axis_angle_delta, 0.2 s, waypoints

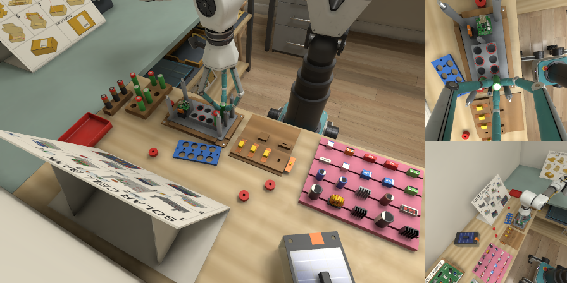R 480 -187 895, 0 0 -100, -76 64 0, 16, tips 0 -14 199, 14 8 199, -12 7 198. Base. Camera 939 54 1409, -52 -32 -79, -45 89 -7

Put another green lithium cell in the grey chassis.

position: 0.0 0.0 0.6; gripper: 2.0; thumb: 0.0 -0.2 0.0; index: 0.2 0.1 -0.1; middle: -0.1 0.1 0.0
base: 0.0 0.0 0.0
